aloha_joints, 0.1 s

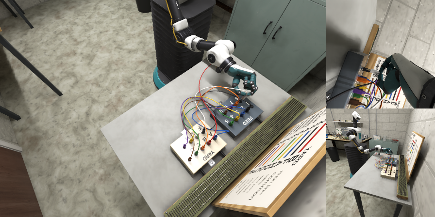R joints 39 5 84 4 -36 -73, 737 -315 96, 75 -60 -28, 64 75 13, 0, tips 17 38 106, 19 53 108, 7 45 63, -11 43 56, -22 42 51. Torso joints 270. Base. Camera 829 -791 694, -40 26 -88, 62 78 -5
[0.679, 0.093, 1.473, 0.068, -0.623, -1.280, 0.00, 0.017, 0.038, 0.106, 0.019, 0.053, 0.108, 0.007, 0.045, 0.063, -0.011, 0.043, 0.056, -0.022, 0.042, 0.051, 0.270, 0.000, 0.000, 0.000]

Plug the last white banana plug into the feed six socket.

[0.677, 0.092, 1.469, 0.068, -0.618, -1.280, 0.00, 0.019, 0.043, 0.104, 0.020, 0.047, 0.104, 0.007, 0.045, 0.063, -0.011, 0.043, 0.056, -0.022, 0.042, 0.051, 0.270, 0.000, 0.000, 0.000]
